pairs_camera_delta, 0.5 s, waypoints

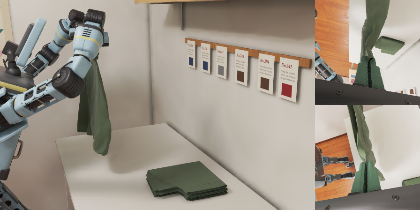R -284 -222 1678, -13 65 74, 96 -9 25, 3. L -405 -304 1999, 23 92 -31, 93 -12 34, 3. Base. Camera 1589, -3 -96 -26

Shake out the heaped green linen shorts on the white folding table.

R: position x=-2 y=-1 z=-1 rotation rx=+0.0 ry=+0.0 rz=-0.1 grip=-1 | L: position x=+1 y=-1 z=+0 rotation rx=+0.0 ry=+0.1 rz=-0.1 grip=-3
